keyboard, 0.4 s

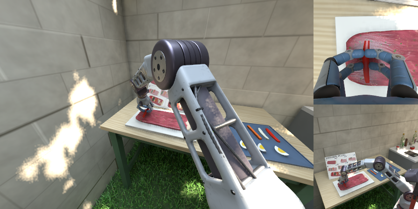R -74 396 679, 12 92 37, 95 0 -31, 0, tips 18 -10 128, 18 5 127, -18 14 131, -18 -13 131. Base. Camera 460, 0 46 89, 100 0 0

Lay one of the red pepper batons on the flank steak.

> d1 f18 w5
